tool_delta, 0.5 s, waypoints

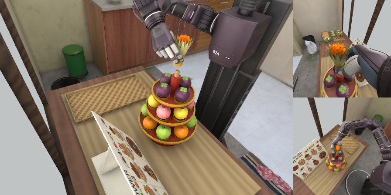R 117 285 509, 62 78 -5, -6 -1 -100, 22, tips 13 20 104, 19 55 106, 5 55 105, -8 34 52, -18 33 47. Base. Camera 659, 4 67 74, 100 -6 0

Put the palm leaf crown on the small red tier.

R493505509499500500485t500504499i500498500m500497499r500500500l500500500
